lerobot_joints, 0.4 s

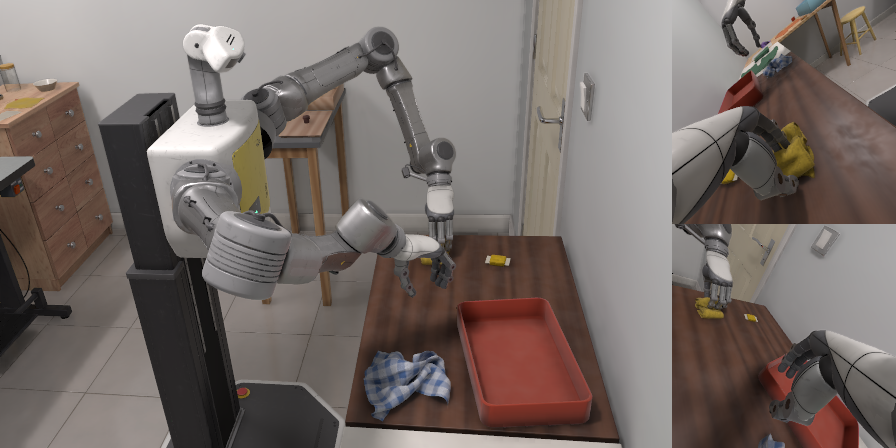R joints 86 82 -107 144 23 -40 80, 508 -170 932, 11 8 -99, 81 57 14, 43, tips 14 21 134, 25 81 135, 6 80 135, -11 81 131. L joints 95 67 -136 110 4 18 61, 525 207 809, 0 -5 -100, -10 99 -5, 42, tips 14 -22 134, 25 -80 135, 7 -80 135, -11 -80 131. Torso joints 651. Base. Camera 553 -1283 1681, -17 86 -47, 99 15 -8
{"right_j1.pos": 86.0, "right_j2.pos": 81.8, "right_j3.pos": -107.2, "right_j4.pos": 144.2, "right_j5.pos": 22.9, "right_j6.pos": -39.8, "right_j7.pos": 79.9, "right_grip.pos": 42, "right_thumb_x.pos": 13.7, "right_thumb_y.pos": 20.9, "right_thumb_z.pos": 133.8, "right_index_x.pos": 24.6, "right_index_y.pos": 80.6, "right_index_z.pos": 135.0, "right_middle_x.pos": 6.2, "right_middle_y.pos": 80.3, "right_middle_z.pos": 135.3, "right_ring_x.pos": -11.2, "right_ring_y.pos": 81.0, "right_ring_z.pos": 131.4, "left_j1.pos": 95.1, "left_j2.pos": 67.2, "left_j3.pos": -136.4, "left_j4.pos": 110.4, "left_j5.pos": 3.9, "left_j6.pos": 18.5, "left_j7.pos": 61.3, "left_grip.pos": 40, "left_thumb_x.pos": 13.9, "left_thumb_y.pos": -22.0, "left_thumb_z.pos": 134.3, "left_index_x.pos": 24.8, "left_index_y.pos": -79.6, "left_index_z.pos": 135.3, "left_middle_x.pos": 6.6, "left_middle_y.pos": -79.8, "left_middle_z.pos": 134.9, "left_ring_x.pos": -11.2, "left_ring_y.pos": -80.2, "left_ring_z.pos": 131.5, "t1.pos": 651.5, "forward.pos": 0.0, "left.pos": 0.0, "turn_left.pos": 0.0}

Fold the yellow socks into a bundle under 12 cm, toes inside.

{"right_j1.pos": 86.0, "right_j2.pos": 81.8, "right_j3.pos": -107.2, "right_j4.pos": 144.2, "right_j5.pos": 23.0, "right_j6.pos": -39.8, "right_j7.pos": 79.9, "right_grip.pos": 42, "right_thumb_x.pos": 14.1, "right_thumb_y.pos": 20.9, "right_thumb_z.pos": 133.7, "right_index_x.pos": 24.6, "right_index_y.pos": 80.1, "right_index_z.pos": 135.0, "right_middle_x.pos": 6.2, "right_middle_y.pos": 80.6, "right_middle_z.pos": 135.4, "right_ring_x.pos": -11.2, "right_ring_y.pos": 81.0, "right_ring_z.pos": 131.4, "left_j1.pos": 94.6, "left_j2.pos": 67.3, "left_j3.pos": -136.1, "left_j4.pos": 110.3, "left_j5.pos": 4.0, "left_j6.pos": 18.2, "left_j7.pos": 61.0, "left_grip.pos": 37, "left_thumb_x.pos": 14.8, "left_thumb_y.pos": -25.0, "left_thumb_z.pos": 134.3, "left_index_x.pos": 24.8, "left_index_y.pos": -76.7, "left_index_z.pos": 135.3, "left_middle_x.pos": 6.6, "left_middle_y.pos": -77.7, "left_middle_z.pos": 135.8, "left_ring_x.pos": -11.1, "left_ring_y.pos": -77.2, "left_ring_z.pos": 131.5, "t1.pos": 651.4, "forward.pos": 0.1, "left.pos": 0.0, "turn_left.pos": 0.0}
